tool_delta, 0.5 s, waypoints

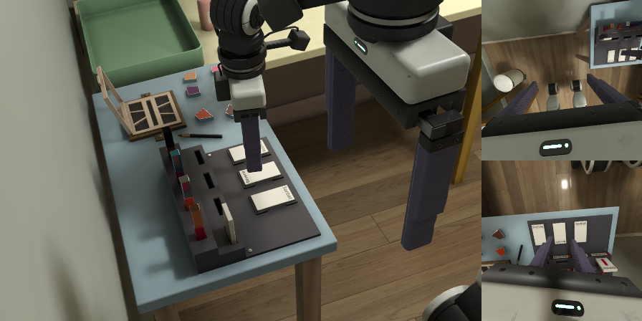R -37 625 693, 0 100 0, 9 0 -100, 47. L 91 380 372, 0 100 0, -34 0 94, 128. Base. Camera 691, -6 68 73, 100 9 0

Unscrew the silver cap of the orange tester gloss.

R434551429500500602500 L500500500 B500500500
